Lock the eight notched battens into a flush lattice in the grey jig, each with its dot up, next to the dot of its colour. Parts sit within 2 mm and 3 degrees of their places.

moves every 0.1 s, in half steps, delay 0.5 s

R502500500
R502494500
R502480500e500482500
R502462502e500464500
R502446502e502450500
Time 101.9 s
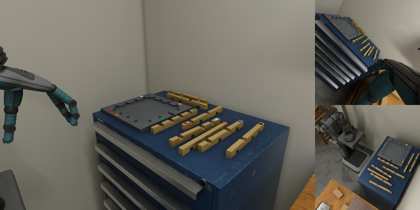C521 R450540335500600500577500564081t513490603i518589604m503590605e372517360

R502442500e504450501
R502446500e504450501
R502448500e502450500
R502456500e496450499
R502468502e494456499
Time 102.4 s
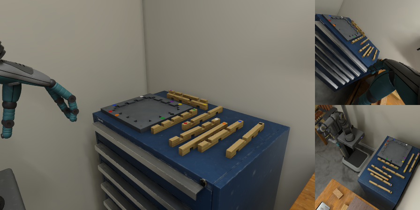C521 R450536335500600500577500564081t513490603i518589604m503590605e372514360

hold
hold
hold
hold
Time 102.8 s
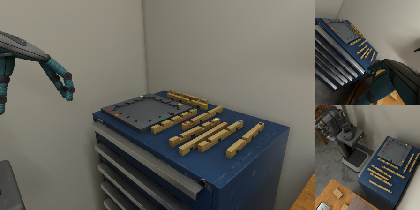C521 R450526335500600500577500564081t513490603i518589604m503590605e373505360

hold
B501500500
B507501501
B519502502
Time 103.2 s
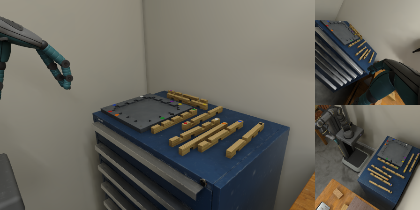C521 R450523335500600500577500564081t513490603i518589604m503590605e372499360

B533504504
B546505506
B555507507
B562507507
B565508507
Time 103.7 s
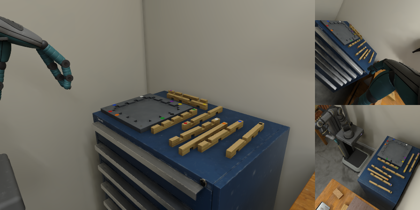C521 R451522336500600500577500564081t513490603i518589604m503590605e374499363

B565508508
B561507508
B553506507
B543505505
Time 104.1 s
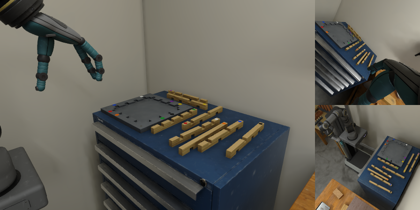C521 R463523350500600500576500565081t513490603i518589604m503590605e385499374

B531504503
B518502502
hold
hold
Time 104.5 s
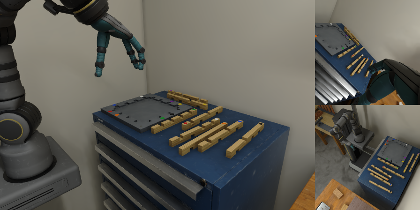C521 R481523372500600500574500567081t513490603i518589604m503590605e402499394

hold
hold
hold
hold
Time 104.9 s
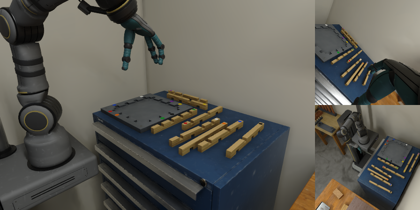C521 R491523384500600500574500568081t513490603i518589604m503590605e411499404

hold
R506512516500490500500t500502501i500498501m500497500
R514526534500478500500t500508501i500492501m500492500
R521544559500464500500t500511501i500489501m500488500
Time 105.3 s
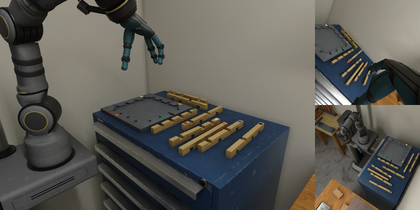C521 R491523383500600500574500568081t513490603i518589604m503590605e411499404

R528556573500454500500t500512500i500488500m500488500
R532570590500442500500t500512500i500489500m500488500
R537580604500432500500t500512500i500489500m500488500
R538588614500426500500t500513500i500488500m500488500
R540590617500424500500t500513500i500489500m500488500
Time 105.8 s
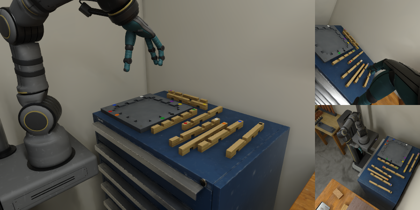C521 R491524385500600500570500572081t513492604i518586605m503587605e412499404

R538590614500426500500t500511500i500489500m500489500
R539588612500426500500t500505500i500495500m500495500
R539590612500426500500t500503500i500496500m500496500
R539592612502426500500i500497499
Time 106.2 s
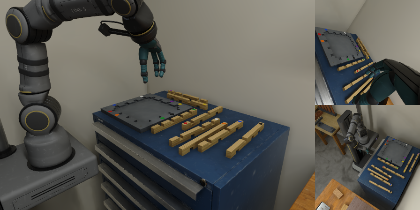C521 R496536400500600500542500591053t513506604i518572606m503572605e418500407

R539594610502428500500t501512497i500490498m500495499
R536596605500432500500t500502500i500498500m500499500
R530590590500442500500t501511497i500493498m500496498
R524580572500454498500t499496501i500504501m500501500
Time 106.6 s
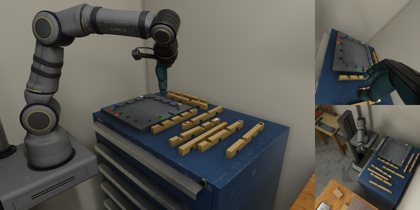C521 R504554423500600499490501600027t513519605i518559606m503559605e436506415

R516562545502470499500
R510548527500482498500
R503528511t500497501
Ri500501500
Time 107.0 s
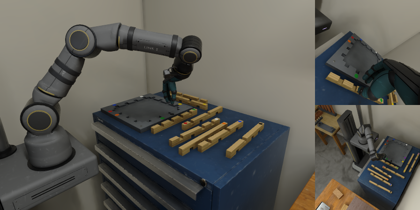C521 R511572443499600499448500585017t513525604i518553605m504556605e452518423

hold
hold
hold
hold
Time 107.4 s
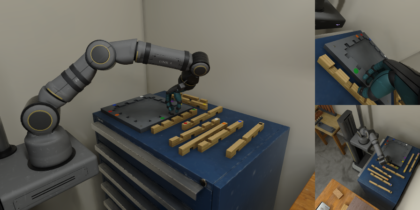C521 R514582451500600500433500575021t513523604i518556605m503556605e457524426

R506514499
R512526501501500502500
R512532501
R508526500
R502522500
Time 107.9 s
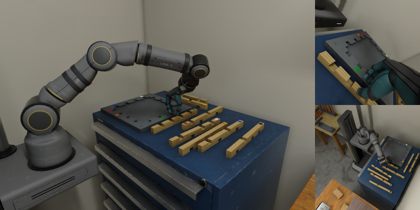C521 R514584452500600500433500574022t513522605i518557605m503557605e457525426

R500518500
R500518498
R502516499
R502512499
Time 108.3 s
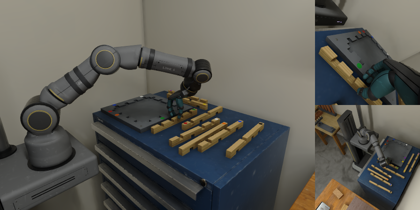C521 R515588452499600500433499574022t513522605i518557605m503557605e459527426

Rm500501501
Rm500502501
Rm500503501
Rm500504501
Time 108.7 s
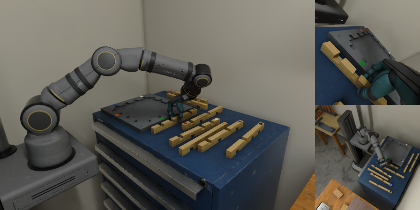C521 R516591452499600500433499574022t513522605i518557605m503556605e460529426

Rt501508500i500494500m500500501
Rt501509500i500492500m500491501
Ri500492500
Rt500505500i500494500
R500500498t500509498i500491499m500494499
Rt501514497i499490498m500494499
